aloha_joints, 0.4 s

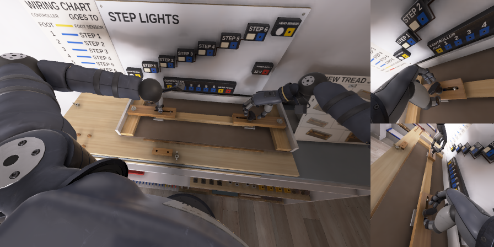R joints 77 29 -85 70 112 -64 -61, 589 -78 981, 0 0 -100, -5 100 0, 40, tips 15 19 124, 23 74 126, 6 74 125, -10 40 66, -22 39 59. L joints 85 70 -105 131 40 -88 111, 443 328 982, 1 0 -100, -74 -68 0, 40, tips 15 -19 124, 24 -74 126, 7 -74 125, -10 -41 66, -21 -39 60. Torso joints 770. Base. Head 26 56. Camera 114 31 1470, 50 25 -83, 44 -90 0
[1.477, 1.217, -1.826, 2.282, 0.693, -1.537, 1.933, 0.42, 0.015, -0.019, 0.124, 0.024, -0.074, 0.126, 0.007, -0.074, 0.125, -0.010, -0.041, 0.066, -0.021, -0.039, 0.060, 1.352, 0.503, -1.491, 1.214, 1.954, -1.114, -1.065, 0.42, 0.015, 0.019, 0.124, 0.023, 0.074, 0.126, 0.006, 0.074, 0.125, -0.010, 0.040, 0.066, -0.022, 0.039, 0.059, 0.770, 0.000, 0.000, 0.000, 0.455, 0.977]

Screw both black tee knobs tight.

[1.453, 1.023, -1.756, 2.137, 0.952, -1.866, 2.438, 0.28, 0.015, -0.025, 0.125, 0.024, -0.065, 0.126, 0.007, -0.067, 0.125, -0.010, -0.041, 0.066, -0.021, -0.039, 0.060, 1.365, 0.281, -1.448, 0.830, 2.029, -1.548, -1.684, 0.28, 0.015, 0.025, 0.124, 0.023, 0.065, 0.126, 0.006, 0.067, 0.125, -0.010, 0.040, 0.066, -0.021, 0.039, 0.059, 0.770, 0.000, 0.000, 0.000, 0.452, 0.978]
